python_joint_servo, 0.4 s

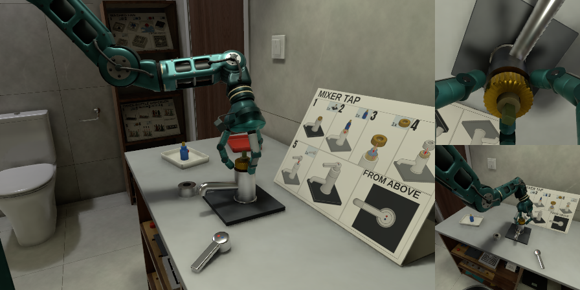R joints 35 30 64 -39 -86 -100, 436 -327 932, 1 1 -100, 41 91 1, 51, tips 0 -34 152, 30 18 152, -27 16 152. Torso joints 824. Camera -126 -830 1229, 65 70 -31, 72 -69 -4
arm.servo_j([0.603, 0.527, 1.110, -0.679, -1.507, -1.749])
arm.gripper.move(0.051)
arm.move_thumb(0.000, -0.034, 0.152)
arm.move_index(0.030, 0.018, 0.152)
arm.move_middle(-0.027, 0.016, 0.152)
torso.move(0.824)

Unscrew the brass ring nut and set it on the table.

arm.servo_j([0.613, 0.732, 0.728, -0.625, -1.772, -1.143])
arm.gripper.move(0.041)
arm.move_thumb(0.000, -0.029, 0.152)
arm.move_index(0.025, 0.014, 0.152)
arm.move_middle(-0.024, 0.014, 0.151)
